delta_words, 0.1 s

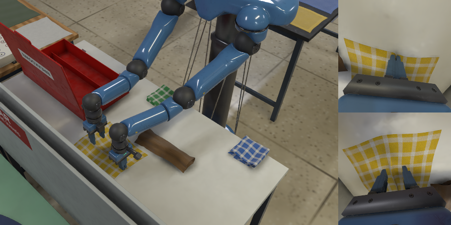R -291 1248 1030, -1 100 -2, 67 2 74, 42. L -170 1291 910, 1 100 -1, -67 0 -74, 2. Base. Camera 1305, 2 72 69, 100 -3 0

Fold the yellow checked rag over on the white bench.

R down 1 L right 7 down 1 near 5 tipaway 0 close 2 B500500500
